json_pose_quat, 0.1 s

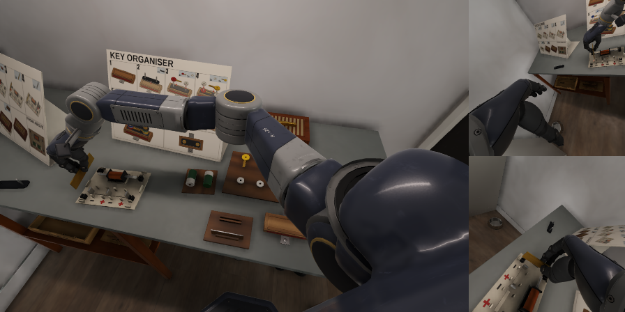R 621 110 101, 2 5 -100, 55 83 6, 0, tips 15 40 124, 23 53 125, 6 53 126, -10 42 56, -22 42 51. L 354 394 324, 0 0 -100, -100 0 0, 96, tips 15 12 123, 21 -106 124, 4 -106 125, -13 -107 122, -28 -104 102. Base. Head -34 50. Camera 98 -41 566, 54 -36 -76, -56 -83 0
{"right": {"position": [0.621, 0.110, 0.101], "rotation": [0.004, 0.290, 0.957, 0.029], "gripper": 0.000, "thumb": [0.015, 0.040, 0.124], "index": [0.023, 0.053, 0.125], "middle": [0.006, 0.053, 0.126], "ring": [-0.010, 0.042, 0.056], "little": [-0.022, 0.042, 0.051]}, "left": {"position": [0.354, 0.394, 0.324], "rotation": [0.002, 0.707, -0.707, 0.000], "gripper": 0.096, "thumb": [0.015, 0.012, 0.123], "index": [0.021, -0.106, 0.124], "middle": [0.004, -0.106, 0.125], "ring": [-0.013, -0.107, 0.122], "little": [-0.028, -0.104, 0.102]}, "base": [0.000, 0.000, 0.000], "head": [-0.592, 0.865]}

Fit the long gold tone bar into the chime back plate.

{"right": {"position": [0.637, 0.121, 0.075], "rotation": [0.010, 0.335, 0.942, 0.031], "thumb": [0.016, 0.050, 0.121], "index": [0.022, 0.048, 0.123], "middle": [0.005, 0.048, 0.123], "ring": [-0.011, 0.042, 0.056], "little": [-0.021, 0.041, 0.052]}, "head": [-0.590, 0.865]}
